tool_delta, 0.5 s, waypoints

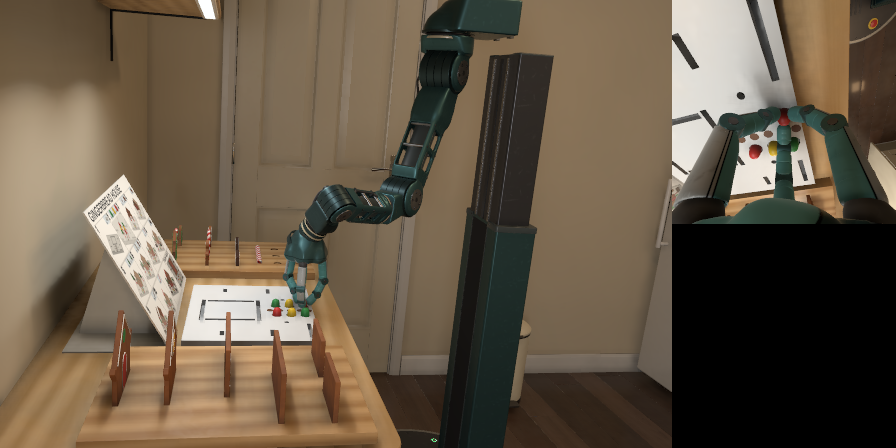R -39 476 1290, 0 100 0, 81 0 -59, 13, tips 0 -14 153, 12 7 153, -14 8 152. Base. Camera 513, 2 22 97, 100 -7 0

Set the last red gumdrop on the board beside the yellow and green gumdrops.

R500500500500500500505t500497500i502501500m498501500
